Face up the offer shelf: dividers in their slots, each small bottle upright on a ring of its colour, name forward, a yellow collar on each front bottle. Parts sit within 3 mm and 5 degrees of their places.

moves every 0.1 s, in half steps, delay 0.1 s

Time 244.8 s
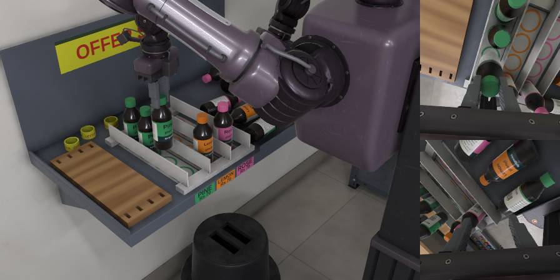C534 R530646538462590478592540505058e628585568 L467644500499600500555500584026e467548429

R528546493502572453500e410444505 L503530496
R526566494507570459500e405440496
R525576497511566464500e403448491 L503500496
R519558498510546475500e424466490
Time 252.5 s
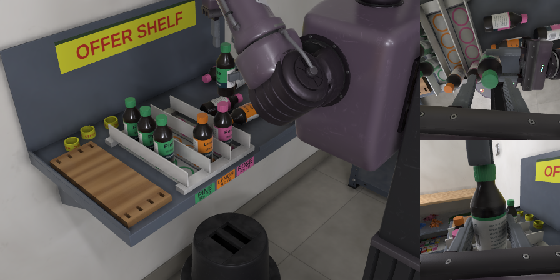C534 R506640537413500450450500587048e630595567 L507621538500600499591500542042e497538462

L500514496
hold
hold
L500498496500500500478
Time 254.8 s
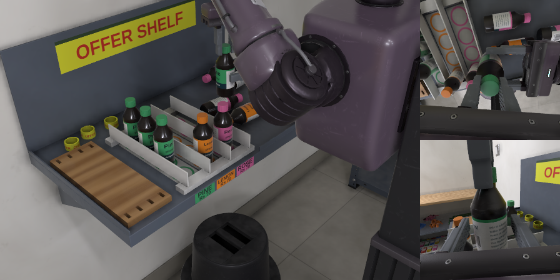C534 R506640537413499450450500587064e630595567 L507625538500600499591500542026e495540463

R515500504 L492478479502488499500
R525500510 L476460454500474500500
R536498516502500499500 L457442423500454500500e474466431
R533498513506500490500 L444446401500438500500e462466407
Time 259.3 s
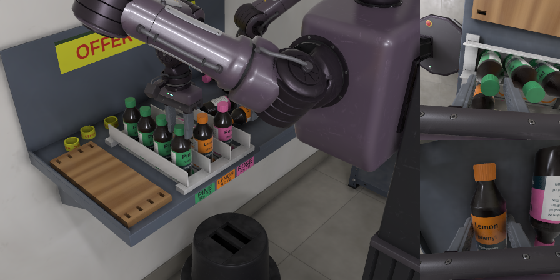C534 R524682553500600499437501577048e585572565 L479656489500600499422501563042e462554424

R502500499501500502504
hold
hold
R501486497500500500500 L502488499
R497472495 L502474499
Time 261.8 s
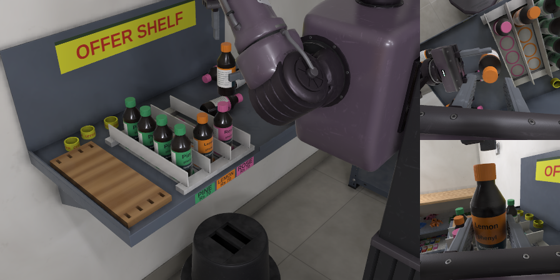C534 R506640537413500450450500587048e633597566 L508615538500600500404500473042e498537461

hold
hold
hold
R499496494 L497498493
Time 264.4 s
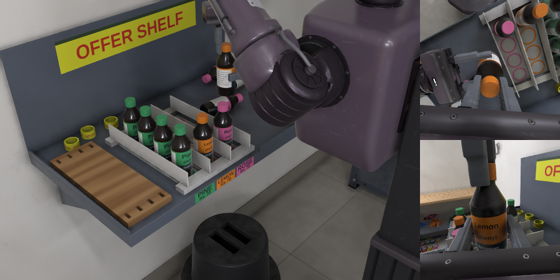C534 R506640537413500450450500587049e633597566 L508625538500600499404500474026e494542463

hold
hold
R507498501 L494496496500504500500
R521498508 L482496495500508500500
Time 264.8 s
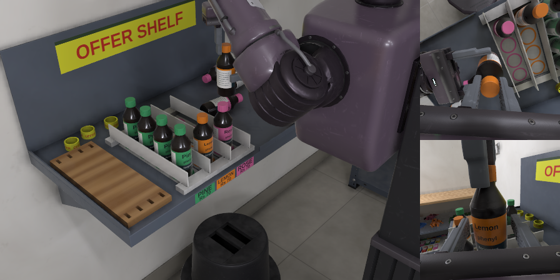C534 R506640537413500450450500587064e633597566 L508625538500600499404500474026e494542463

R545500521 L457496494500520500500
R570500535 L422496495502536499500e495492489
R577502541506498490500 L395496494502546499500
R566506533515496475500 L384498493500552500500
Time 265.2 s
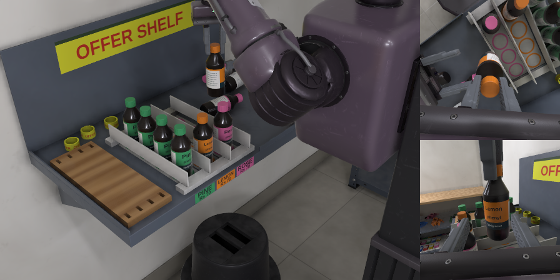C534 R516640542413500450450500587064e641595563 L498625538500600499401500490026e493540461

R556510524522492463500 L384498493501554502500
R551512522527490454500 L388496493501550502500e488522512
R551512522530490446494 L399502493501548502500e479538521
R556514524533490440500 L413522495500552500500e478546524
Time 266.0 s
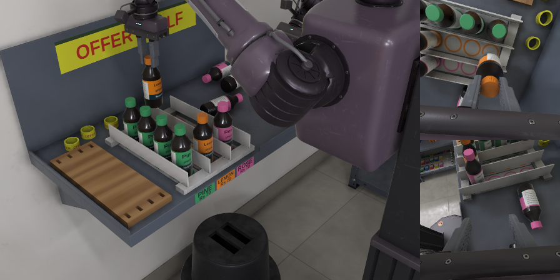C534 R542646556447573458442505581058e651586558 L457635536500600500423500564026e484552464

R566554533536490436500 L503580496502516499500e477556513
R564572532535490439500e408456535 L501552497
R555576527532490447500e405454528 L502526495
R538552520523492465500e428462517 L502506495500500500500
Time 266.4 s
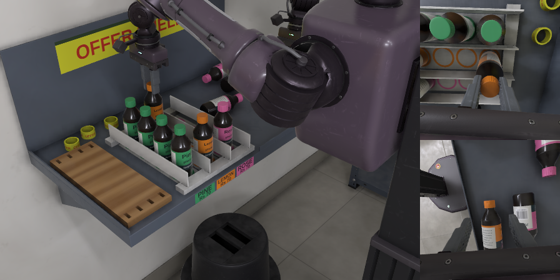C534 R557657563490597478440512579058e636578565 L457652536500600500434500575026e478562465

R522526509513496481500e453482509
R511510504e476492505 L505496496
R504502498
hold
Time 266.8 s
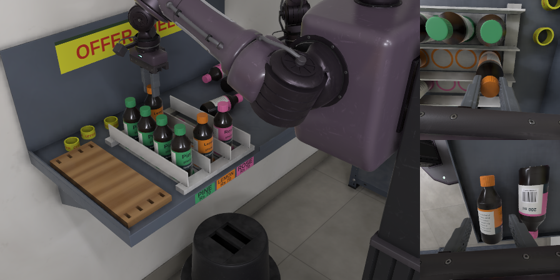C534 R562665567508599489440514578058e626573567 L457654536500600500434500575026e478563465

hold
hold
R500498496
R500498496 L500496496
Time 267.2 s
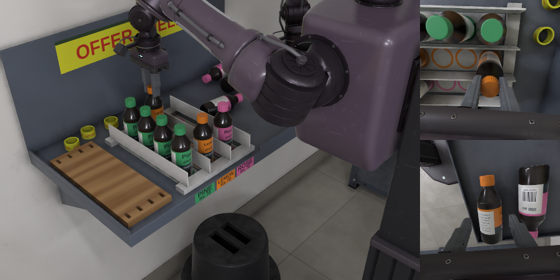C534 R562665567508599489440514578058e626573567 L457654536500600500434500575026e478563465

R500498496
L502496495
hold
hold
R502508495 L500500496
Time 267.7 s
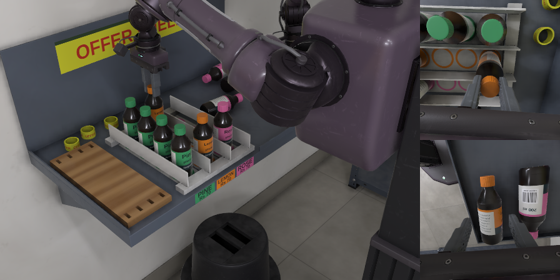C534 R562665566508599489440514578058e626573567 L457653536500600500434500575026e478563465

R505518496 L498502496
R512536497 L498508496
R515552499 L500512496
R518556500 L502508495
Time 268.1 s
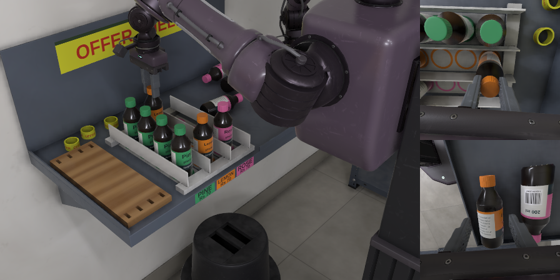C534 R563670566508599489440514578058e626575568 L457655536500600500434500575026e478563465

R518552500
R513534498 L500498496
R505516497500502500485 L500498496500500500516
hold
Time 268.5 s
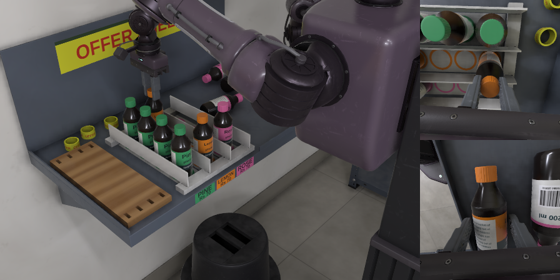C534 R567681567508599489439514578058e627579568 L457656536500600500434500575026e477564465

R501500497 L500500496
hold
hold
hold
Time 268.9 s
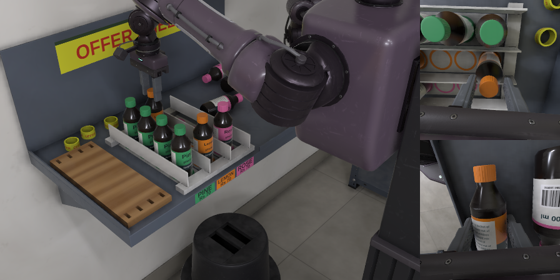C534 R567682567508599488440514579049e627580568 L457656536500600499434500575042e477564465

hold
R501498497502500499492
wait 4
R502498499
hold
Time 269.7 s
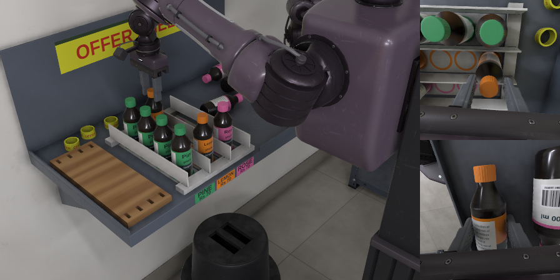C534 R567682567508599489440514579048e627580568 L457656536500600499434500575042e477564465

hold
hold
R499488498 L501488497
R500478500500500500500 L501474497
R497470499497500504500 L502446495
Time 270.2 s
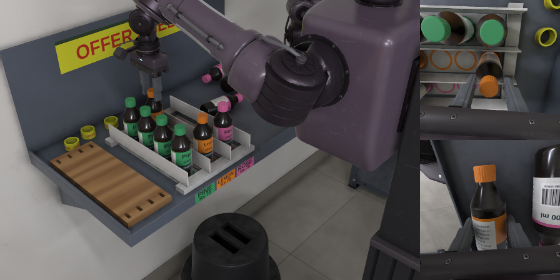C534 R567681567509599489440514579048e627579568 L457655536500600499434500575042e478564465

R496468497493498508500 L508422494500506500500
R496472495487498515500 L529406495500524500500
R494476492479500521500 L552402497500542500500
R496474491474500525500 L574400498500562500500
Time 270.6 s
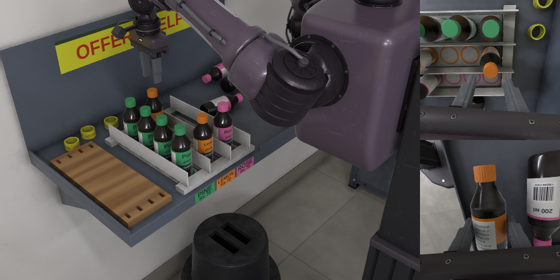C534 R566676567502599483439515578048e632579566 L460640536500600500440500580042e481555463

R494470492474498530500 L588404498500576500500e558432492
R493468490474498530500 L594420497500580500500
R493466490474500530500 L596438496499582498500
R491464491474500530500 L594466497499582498500
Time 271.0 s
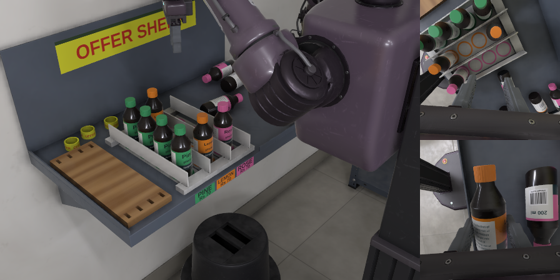C534 R565670566482592464435516574048e643583562 L478619537499600500490500599042e491540460

R492466493474500530500 L590488499499580498500
R492466493474500530500 L589498500500578500500
R491466491474500530500 L581500499500572500500
R482464486475500532500 L558498497499550498500
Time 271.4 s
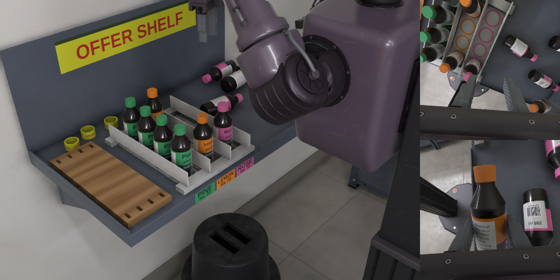C534 R563663565462576447431515571048e649586559 L499615538500600500550501587042e500534458

R468462480477502531500 L531498496501526497500
R436462464477502531500 L511500495502510499500
R404462448477502531500e480496514
R388462441478502533500e467498518 L498498496500500500500
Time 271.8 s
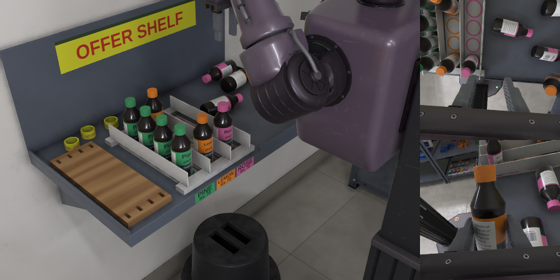C534 R555655560446554435428511569048e650587558 L508615538500600500571500571042e503532458

R382462439476504534500e459512526
R384462438476504534500
R384460438478504533500
R386462441477506531500
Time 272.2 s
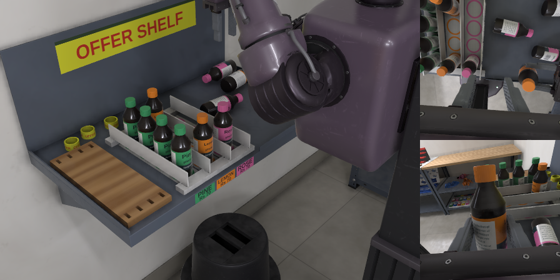C534 R530647548435527429427505568048e641589563 L507615538500600499571501571042e503532458

R397466447478506528500
R428474461485506520500
R459484475493504512500
R483492488
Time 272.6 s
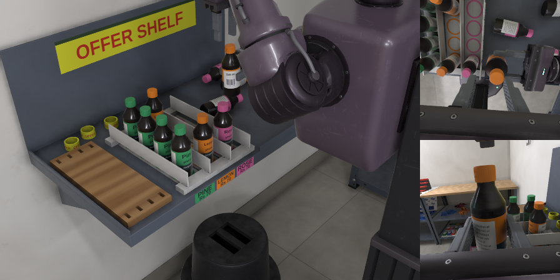C534 R508640537430503428428501570048e628599568 L507615538500600499571501571042e503532458

R496496495
hold
hold
hold
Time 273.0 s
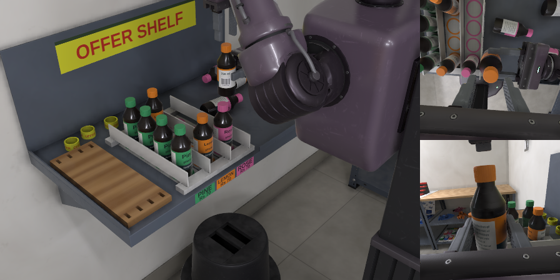C534 R506640536430500429429500570048e626600568 L508615538500600499571501571042e503532458

hold
L500500496
R500498496
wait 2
L500506496
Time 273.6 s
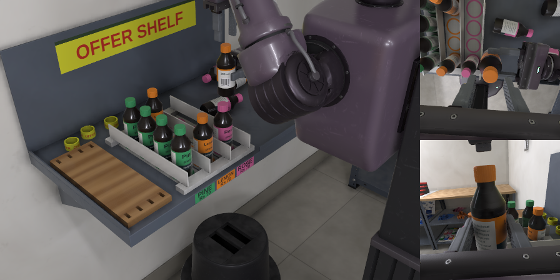C534 R506640536430501429429500570048e626600568 L507615538500600499571501571042e503532458

L501514497
L503528496
R498496496 L502538495
L500536496
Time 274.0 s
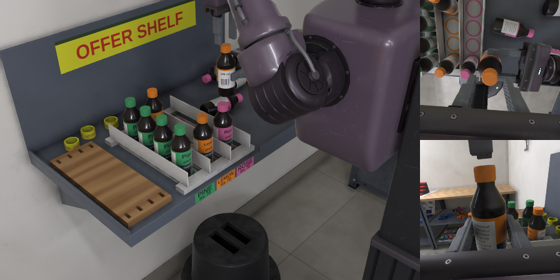C534 R506640536430501429429500570048e626600568 L508619538500600499571501571042e502533459

L500528496
L501514497
L501504497
hold
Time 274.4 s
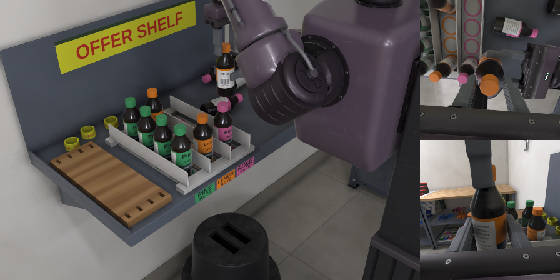C534 R506640536430501429429500570048e626600568 L507625538500600499571501571042e499536461

L500498496500500500478
L500500496
hold
L500500496
hold
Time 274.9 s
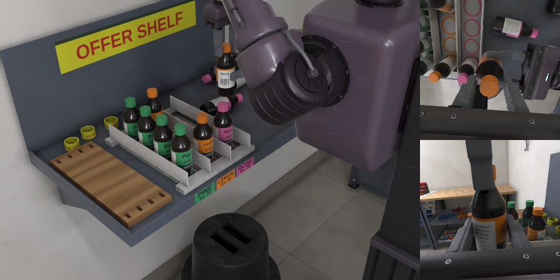C534 R506640536430501429429500570048e626600568 L508625538500600499571501571042e499536461

hold
hold
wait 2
L500498496502500499490
hold
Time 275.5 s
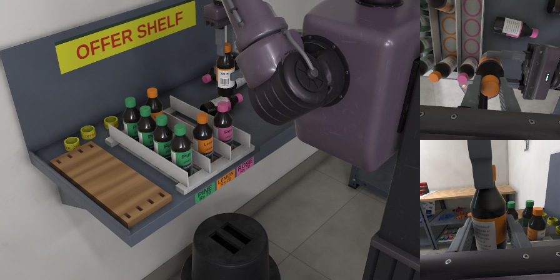C534 R506640536430501429429500570048e626600568 L508625538500600499571501571026e499536461

R501498497498500501500
L501498497500500500500
hold
hold
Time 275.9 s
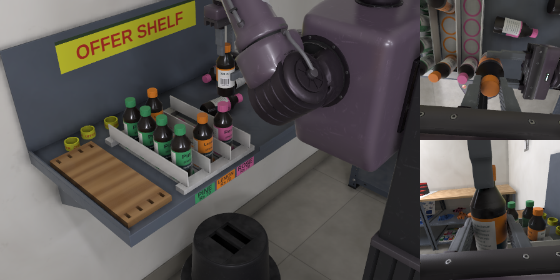C534 R506640536430500429429500570048e626600568 L508625538500600499571501571026e499536461

R500498496 L500498496
hold
hold
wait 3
L501498497
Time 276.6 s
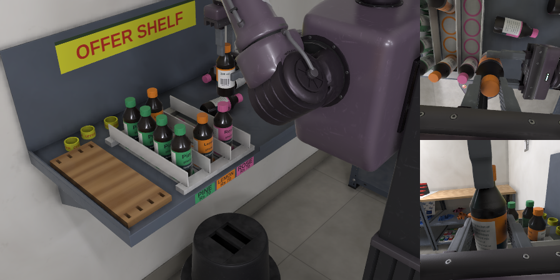C534 R506640536430500429429500570049e626600568 L508625538500600499571501571026e499536461

hold
hold
R500498496500500500515
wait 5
R504500500 L498496496500494500500
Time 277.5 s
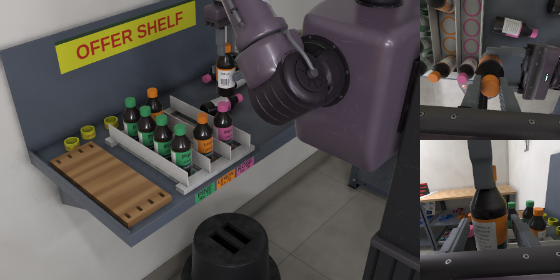C534 R506640536430500429429500570064e626600568 L508625538500600499571500571026e499536461

R512500507 L495496494500486500500
R522498518 L487496491500468500500e493504499
R529498528 L474498488500440500500e481508498
R527500534496502487500 L464498486500420500500e471516496
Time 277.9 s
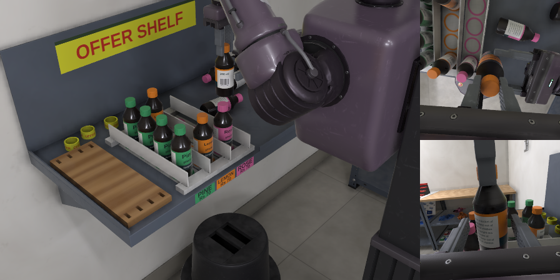C534 R509640539430500429429500570064e628600568 L506625537500600499561501579026e498536461

R515504535490502465500 L461498483500414500500
R507506539482504444500 L460496481501410502500
R505506548478510426500 L461496483501408502500
R506508555476516416494 L461498483500410500500
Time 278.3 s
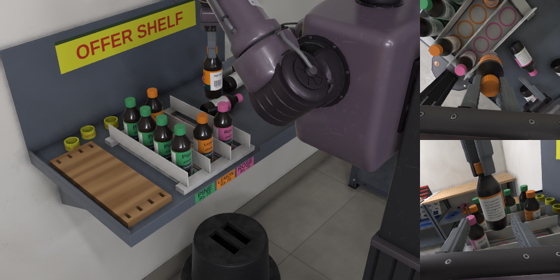C534 R513641547430512430433523571064e631596567 L498625534500600500500500600026e491540459

R507508556476522416500 L461498483500410500500e481510493
R507508556477530418500 L461498483500408500500e487504491
R508508558477536420500 L463496482500410500500e491500491
R510508557480540421500 L461498483500410500500e489504492
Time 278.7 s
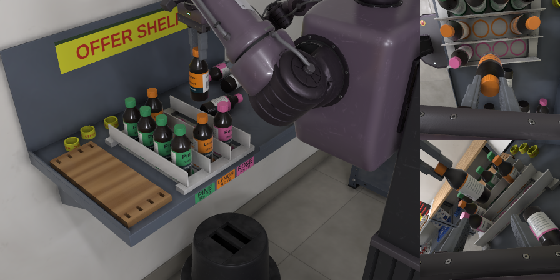C534 R514643561435542436476568569064e629588568 L489625532500600500435500576026e485542456

R510508557483544422500 L461498483501408502500e489504492
R508508558486550425500 L461498483501408502500e488508493
R508506558489556430500 L461496483502410499500e492504493
R511506559492562433500e434462501 L461508483502408499500e488510494
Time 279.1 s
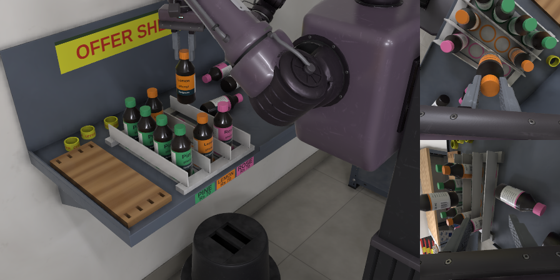C534 R516645574449569449542573555058e618580570 L480625529499600500401499516026e482543453

R513506560496564436500 L463524482500408500500e476526500
R511504561500568440500 L465550483500418500500e466542503
R509506560504572443500 L471576485500434500500e463552506
R511518559508574447500 L481590489500456500500e469554510
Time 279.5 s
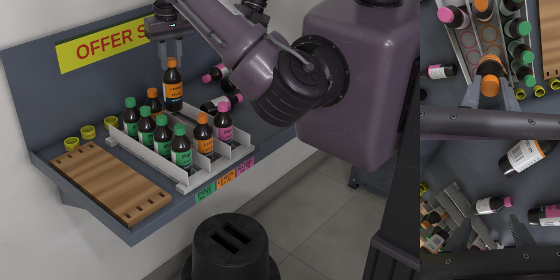C534 R518646589466588467590541517058e605573569 L472631526500600500413500451026e476548451

R511536561513576452500e414496483 L492590493500478500500e476558514
R513558560516576459500e414514483 L500570496
R512574558520574464500 L503542496
R513572545518560474500 L501518497
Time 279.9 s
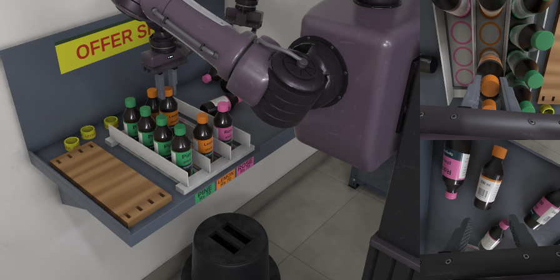C534 R520654603488598488593507464058e589571566 L469651525500600499425499433026e470559453

R508548525513538485500 L501504497
R506524508507518492500
R504508498
hold
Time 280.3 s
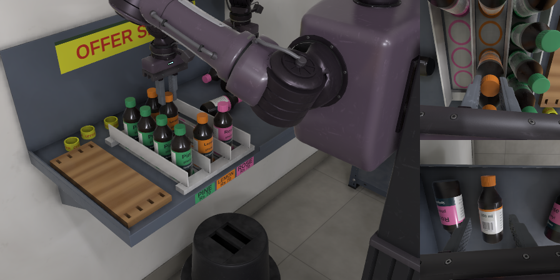C534 R522665611500600500577500436058e579578564 L469654525500600499425499434026e470560453

hold
L501498497
hold
hold
R506498495
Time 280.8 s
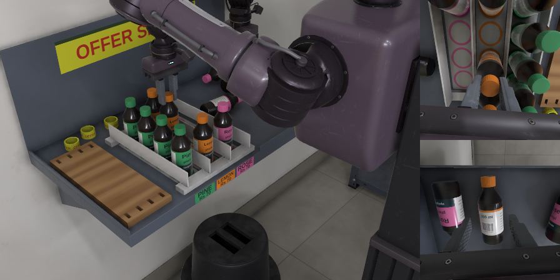C534 R522665611500600500577500436058e578578564 L469653525500600499425499434026e470560453

hold
hold
hold
R499506494 L499500498502498499500
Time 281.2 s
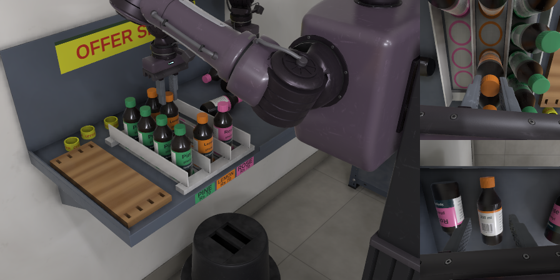C534 R522665611500600500577500436058e579578564 L469653525500600499425499434026e470560453

R498518490 L499504498
R496536487 L499508498
R492552484 L501512497
R492558484 L501508497
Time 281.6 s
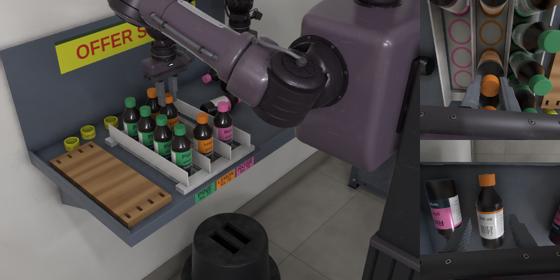C534 R521672609500600500577500436058e578581564 L469655525500600500426500433026e469561453

R493552486 L501502497
R497534488
R500516491 L503498496
R502504495
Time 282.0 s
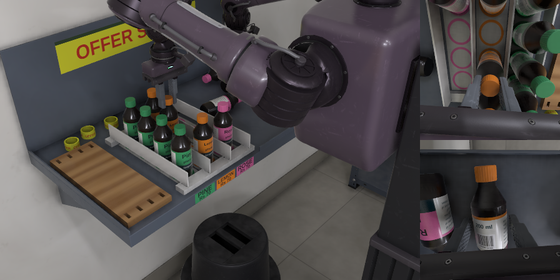C534 R519682607500600500577500436058e576587564 L469656525500600500426500433026e469562453

hold
hold
R502498495500500500485 L500498496500500500516
hold
hold
